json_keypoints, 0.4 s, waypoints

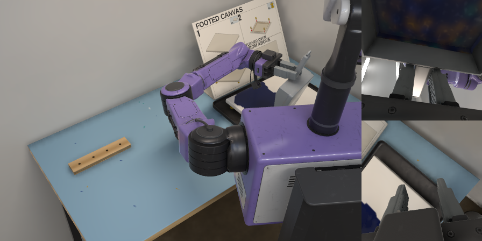R 569 -294 170, 54 0 -84, -17 -98 -10, 48. L 441 -82 244, -70 -71 11, 71 -70 0, 25. Base. Camera -577 367 1005, 74 -6 -68, -9 -100 -1
{"right": {"points": [503.5, -293.7, 271.2, 574.4, -260.6, 174.1, 562.9, -327.6, 166.9]}, "left": {"points": [524.5, 2.6, 231.3, 456.6, -98.0, 244.2, 424.6, -66.4, 244.1]}, "base": [0.0, 0.0, 0.000]}

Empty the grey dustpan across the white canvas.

{"right": {"points": [503.3, -293.8, 271.4, 574.2, -260.7, 174.2, 562.8, -327.7, 167.0]}, "left": {"points": [513.7, -32.4, 279.6, 445.3, -117.0, 228.0, 431.1, -103.0, 227.8]}, "base": [-0.2, 0.0, 0.000]}
